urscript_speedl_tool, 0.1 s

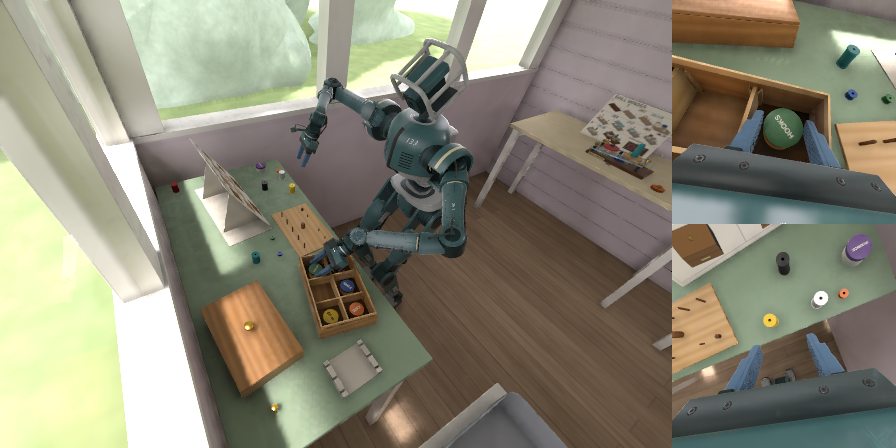R -103 796 1222, -34 93 -13, -35 0 94, 62. L -6 905 679, -72 66 -23, -31 -1 95, 56. Base. Camera 949, 5 70 71, 100 -8 0

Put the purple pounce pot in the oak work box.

speedl(in_tool([0.063, 0.105, 0.071, 0.04, -0.24, 0.01]), a=5) # right
rq_move(104) # right
speedl(in_tool([0.085, 0.000, -0.081, 0.00, 0.00, 0.00]), a=5) # left
rq_move(126) # left
set_base([0.000, 0.000, 0.00])
